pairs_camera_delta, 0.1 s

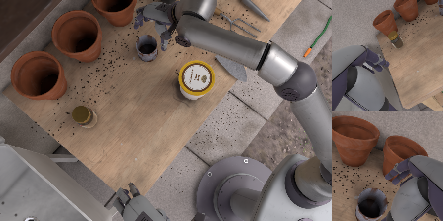R -50 -246 923, -18 38 91, -70 -69 15, 99, tips 16 -9 136, 28 107 138, 6 107 138, -17 108 134. L -49 243 729, 0 19 98, 79 61 -12, 106, tips 17 12 136, 28 -115 137, 6 -116 138, -18 -116 134. Camera 975, 0 -19 -98

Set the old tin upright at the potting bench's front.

R: position x=-7 y=-4 z=+5 rotation rx=+0.3 ry=-0.2 rz=+0.1 grip=-4 thumb thumb_x=+0 thumb_y=+4 thumb_z=+1 index index_x=+0 index_y=-1 index_z=+0 middle middle_x=+0 middle_y=+0 middle_z=+0 ring ring_x=+0 ring_y=-1 ring_z=+0 | L: position x=+0 y=+0 z=+0 rotation rx=+0.0 ry=+0.1 rz=+0.0
